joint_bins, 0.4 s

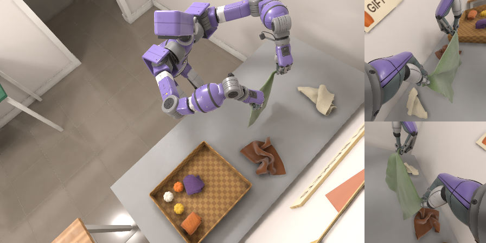R joints 128 40 -73 83 91 -76 9, 602 -119 320, -3 5 -100, 80 60 1, 0, tips 14 39 126, 19 51 126, 3 50 126, -13 47 122. L joints 135 36 -81 80 95 -73 8, 609 97 332, 0 -1 -100, -78 63 0, 0, tips 14 -41 126, 19 -54 127, 4 -53 127, -12 -47 122. Torso joints 389. Base. Camera 817 -632 1311, -40 22 -89, 76 62 -19

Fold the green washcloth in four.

131 124 128 121 127 124 114 0 128 128 128 128 128 128 128 128 128 128 128 128 127 128 127 127 129 129 120 0 128 128 128 128 128 128 128 128 128 128 128 128 128 128 128 128
